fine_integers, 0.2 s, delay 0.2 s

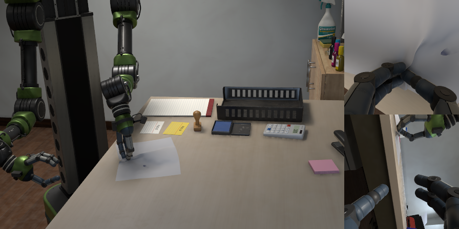R 595 -345 14, 70 72 0, 0 0 100, 39, tips 0 -29 146, 12 28 147, -12 28 147. L 663 -107 23, 0 0 -100, 99 -11 0, 0, tips 0 7 144, 12 -2 145, -12 -3 146. Camera 1964 -700 714, -80 48 -36, 53 84 -6
59496,-34540,1437,7207,17685,17717,3944,0,-2884,14553,1151,2758,14689,-1151,2782,14687,66290,-10727,2343,-23418,-20910,-39,0,0,716,14414,1152,-209,14543,-1151,-295,14578

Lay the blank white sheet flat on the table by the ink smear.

59493,-34525,1446,7203,17690,17710,3965,0,-2927,14619,1151,2787,14695,-1152,2811,14693,66292,-10735,2346,-23422,-20901,-40,3203,0,2460,14576,1152,-2414,14625,-1151,-2356,14651
